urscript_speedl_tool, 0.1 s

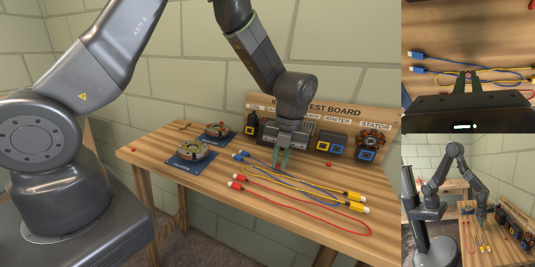R 236 316 459, 0 100 0, 86 0 -50, 14. Camera 354, 0 43 90, 100 -1 0

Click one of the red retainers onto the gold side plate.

speedl(in_tool([-0.031, -0.081, -0.153, 0.00, 0.00, 0.00]), a=5)
rq_move(254)
